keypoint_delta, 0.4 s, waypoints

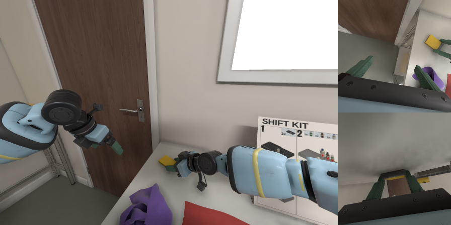R 16 407 413, -61 57 54, -66 0 -75, 55. L -237 273 356, 13 91 40, 95 0 -32, 110. Base. Head 19 20. Camera 423, 0 34 94, 100 0 0

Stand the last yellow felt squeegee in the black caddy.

R503479497493499492507499508 L500500500500500500500500500 B500500500
